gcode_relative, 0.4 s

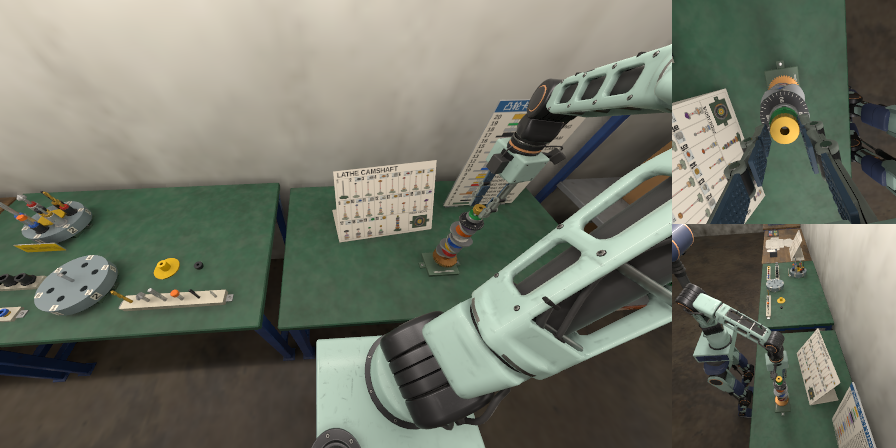R 409 -305 344, 0 0 -100, -99 -12 0, 36. Base. Camera -4 131 805, 62 -4 -78, -6 -100 0

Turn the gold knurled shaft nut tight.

G91 G1 X-0.1 Y0.6 Z-0.1 A0.0 B0.0 C0.2 S0.3
